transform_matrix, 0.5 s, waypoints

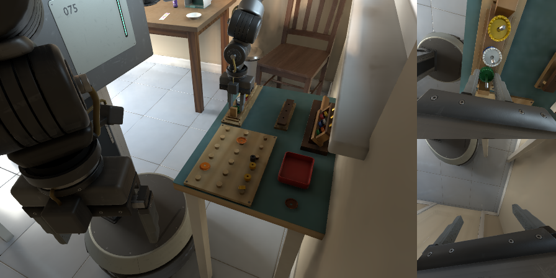R 480 -370 272, 0 0 -100, 88 47 0, 110. L 381 280 36, 0 0 -100, 100 7 0, 31. Camera 696 -455 588, -39 64 -66, 88 48 -5
right matrix: -0.466 0.885 0.000 0.480 0.885 0.466 0.001 -0.370 0.001 0.000 -1.000 0.272; gripper: 0.110
left matrix: -0.066 0.998 0.000 0.381 0.998 0.066 -0.001 0.280 -0.001 0.000 -1.000 0.036; gripper: 0.031

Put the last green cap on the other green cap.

left matrix: -0.066 0.998 0.001 0.381 0.998 0.066 -0.002 0.280 -0.002 0.001 -1.000 0.032; gripper: 0.043
